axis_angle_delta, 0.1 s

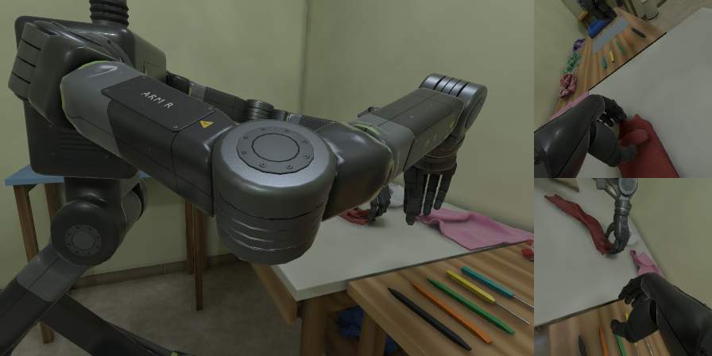R 570 -181 942, 0 0 -100, 53 85 0, 37, tips 15 21 124, 21 73 125, 4 73 125, -12 73 122, -28 75 109. L 621 107 834, -2 3 -100, -34 94 4, 49, tips 15 -15 124, 21 -79 125, 4 -79 125, -12 -79 122, -27 -81 109. Base. Camera 235 -663 1139, 13 96 -26, 99 -12 4

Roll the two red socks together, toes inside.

right gripper: 3.7; thumb: 0.0 0.0 0.0; index: 0.0 0.0 0.0; middle: 0.0 -0.1 0.0; ring: 0.0 -0.1 0.0; little: 0.0 0.0 0.0
left position: 0.2 -0.7 0.4; rotation: -0.21 -0.97 -0.10 0.1; gripper: 4.9; thumb: 0.0 0.0 0.0; index: 0.0 0.0 0.0; middle: 0.0 0.0 0.0; ring: 0.0 0.0 0.0; little: 0.0 0.0 0.0
base: 0.0 0.0 0.0
